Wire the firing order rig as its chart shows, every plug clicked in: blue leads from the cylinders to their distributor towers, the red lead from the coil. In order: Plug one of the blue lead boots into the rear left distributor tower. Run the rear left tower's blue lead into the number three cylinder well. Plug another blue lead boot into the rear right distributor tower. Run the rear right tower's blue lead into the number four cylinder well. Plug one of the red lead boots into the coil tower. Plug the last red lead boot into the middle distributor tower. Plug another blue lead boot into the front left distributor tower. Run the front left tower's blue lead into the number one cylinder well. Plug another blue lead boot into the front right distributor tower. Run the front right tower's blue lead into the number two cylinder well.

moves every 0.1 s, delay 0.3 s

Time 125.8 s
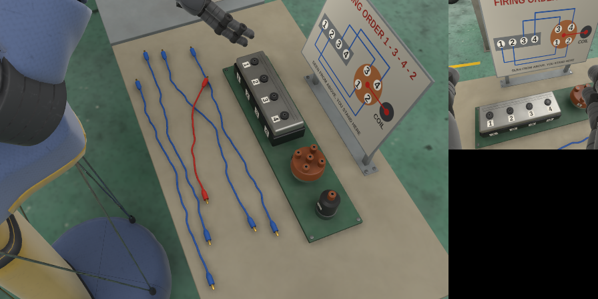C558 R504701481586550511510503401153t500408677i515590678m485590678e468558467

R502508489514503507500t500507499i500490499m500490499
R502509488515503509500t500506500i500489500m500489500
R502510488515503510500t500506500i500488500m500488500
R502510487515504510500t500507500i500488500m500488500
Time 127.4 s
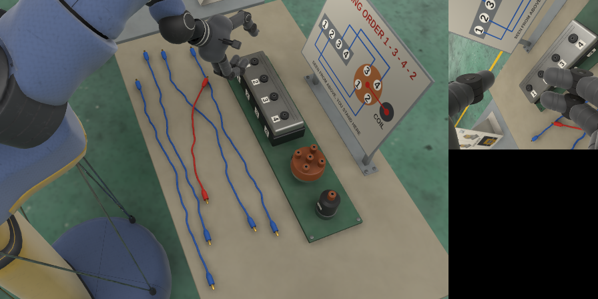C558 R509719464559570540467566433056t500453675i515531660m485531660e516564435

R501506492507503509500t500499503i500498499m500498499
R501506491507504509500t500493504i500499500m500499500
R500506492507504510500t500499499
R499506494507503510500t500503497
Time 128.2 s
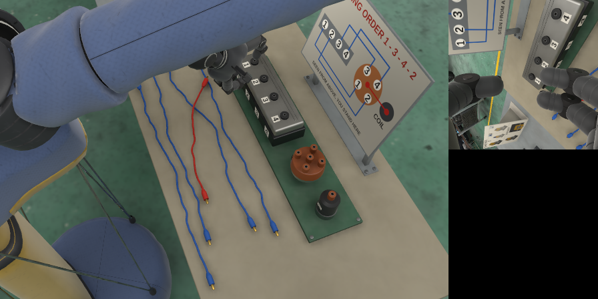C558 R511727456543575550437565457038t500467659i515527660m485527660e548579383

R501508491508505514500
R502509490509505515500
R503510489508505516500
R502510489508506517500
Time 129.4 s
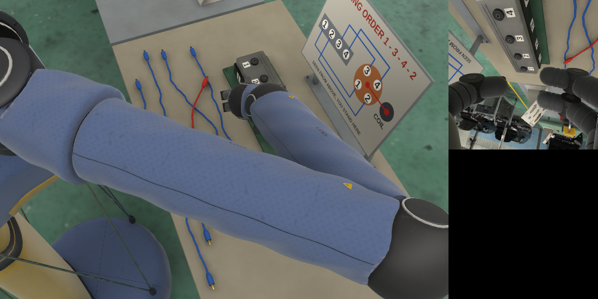C558 R514741443510576565402517495034t500471659i515527660m485527660e547623299

R502511489503506518500e488506480
R503510489502505517500e490503484
R502509491501505515500e493502489
R500508492501504512500
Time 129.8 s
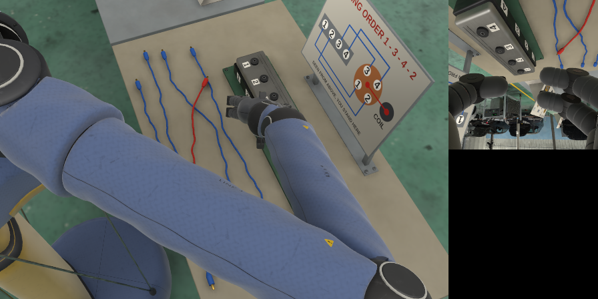C558 R515745438498574568400494504034t500471659i515527660m485527660e539633284

R501505495501503508500
R500502497500501505500
R499500499500500502500
hold
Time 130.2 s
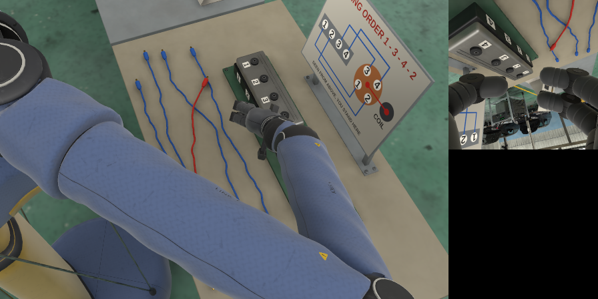C558 R517750434487570570405471511034t500471659i515527660m485527660e537634280

hold
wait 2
R497498500
hold
hold
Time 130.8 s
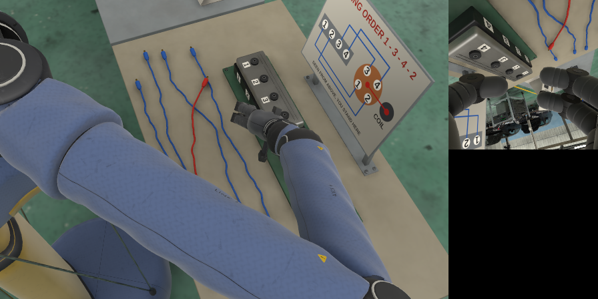C558 R517751433484569570406467512034t500471659i515527660m485527660e536634279

hold
R498498501
Re497504495
Re495509494
R499499499e494509492
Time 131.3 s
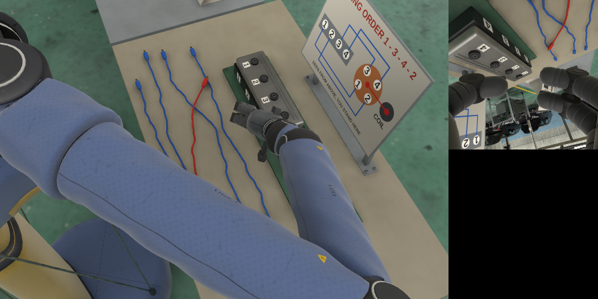C558 R516750433484569570406467512034t500471659i515527660m485527660e536634279

Re494510494
Re494509492
hold
Re495508495
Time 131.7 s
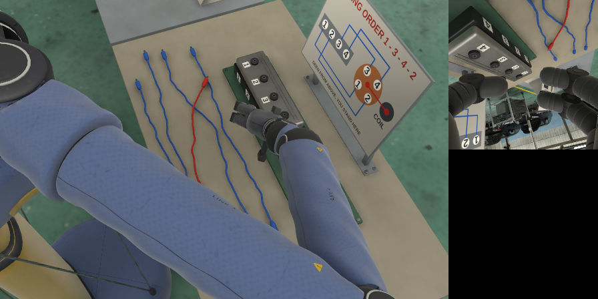C558 R516750433484570570406467512034t500471659i515527660m485527660e535637277

Re494510494
Re494509493
hold
Re495508495
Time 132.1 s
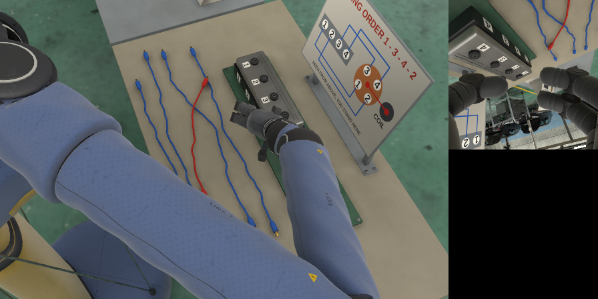C558 R516750434484569570407467512034t500471659i515527660m485527660e533641275

hold
Re495508495
Re495508496
Re495507495
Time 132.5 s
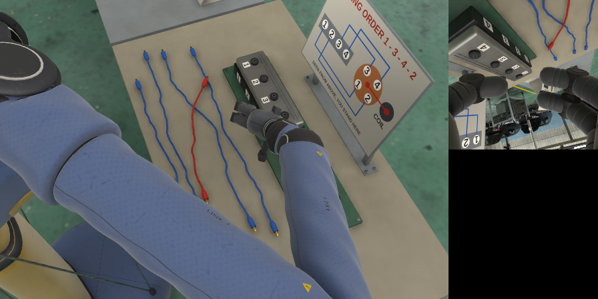C558 R516750434484569570407467512034t500471659i515527660m485527660e531644274

Re495507495
R499499500e494509494
Re494509495
hold
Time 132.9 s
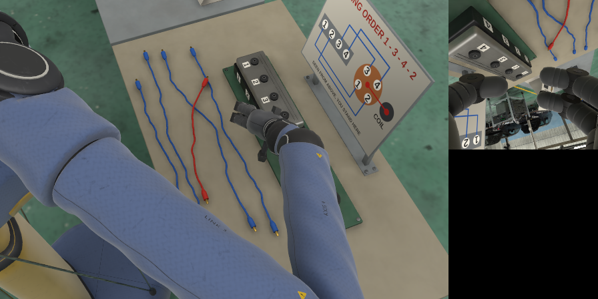C558 R516750434484569570407467512034t500471659i515527660m485527660e530647272

Re495507496
hold
Re495507496
Re493511495
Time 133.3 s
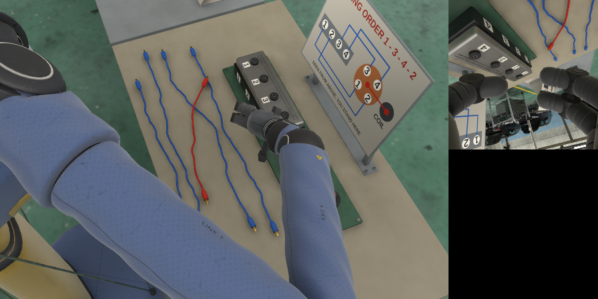C558 R517750434484569570407466512034t500471659i515527660m485527660e528651271

hold
Re495507497
Re493511496
hold
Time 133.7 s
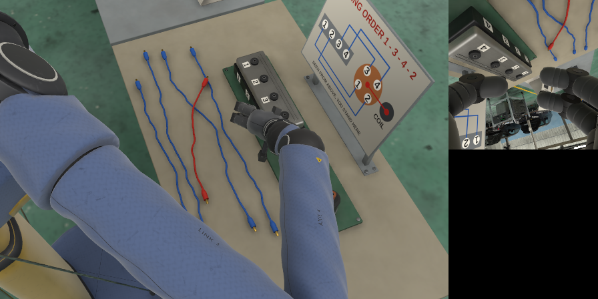C558 R516750434484569570407466512034t500471659i515527660m485527660e526655269

Re494509497
Re493511496
Re493511497
R498498500499500499500e494510497
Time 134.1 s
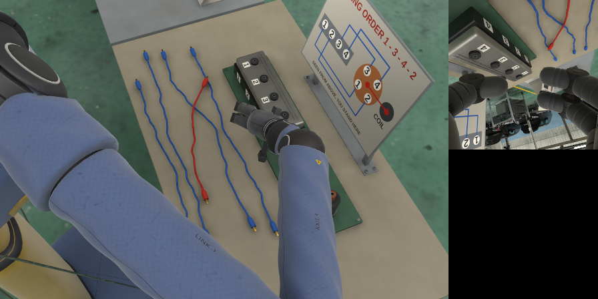C558 R516750433484569570407466512034t500471659i515527660m485527660e524659268

Re493511497
R498499501500500500500e492513497
Re492512497
Re492513497
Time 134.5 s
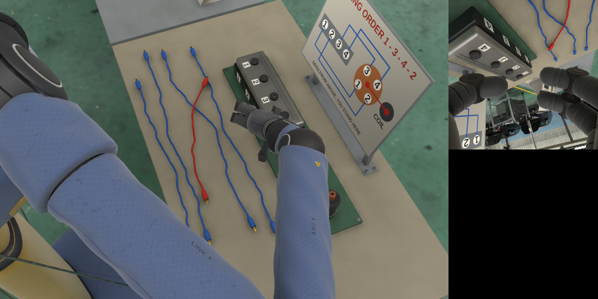C558 R516750433485570570406467512034t500471659i515527660m485527660e521664267

Re491514497
Re491515498
Re491514499
Re490516499
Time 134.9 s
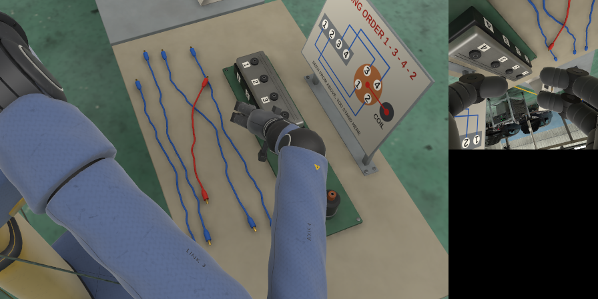C558 R516750433484569570407467512034t500471659i515527660m485527660e518671267

Re489518499
Re488520500
Re487520500
Re487520501
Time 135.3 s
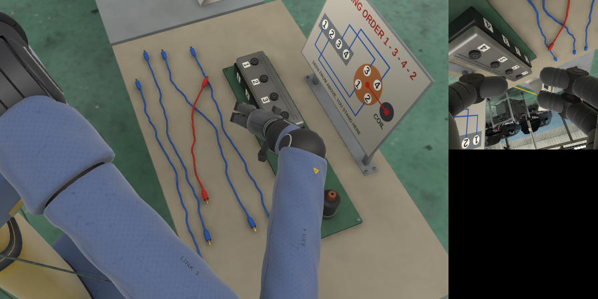C558 R516750434484569570407467512034t500471659i515527660m485527660e514678266

Re487521502
Re486523503
Re485524504
Re485525506
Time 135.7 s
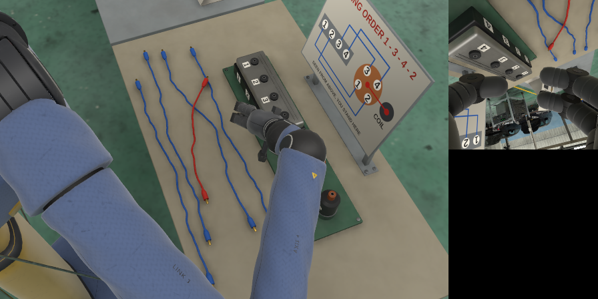C558 R516750433484569570407467512034t500471659i515527660m485527660e508687267

Re485525507
Re484525508
Re484525509
Re484526511
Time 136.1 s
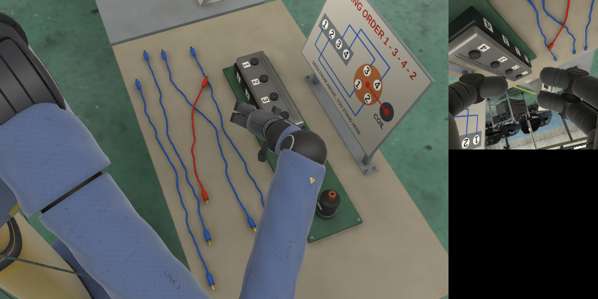C558 R516750434484569571407466512034t500471659i515527660m485527660e502698269

Re484526512
Re484525513
Re483525515
Re483525516
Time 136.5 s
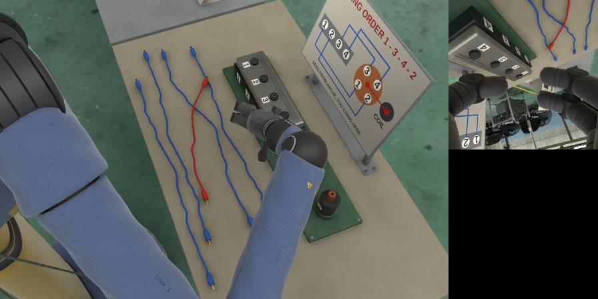C558 R516750434484569571407466512034t500471659i515527660m485527660e495710273

Re485522516
hold
hold
R499499500
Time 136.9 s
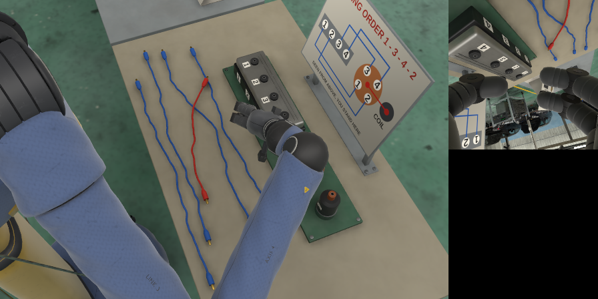C558 R516750434484569571407466512034t500471659i515527660m485527660e487722280

hold
hold
hold
R499499500
R499499499
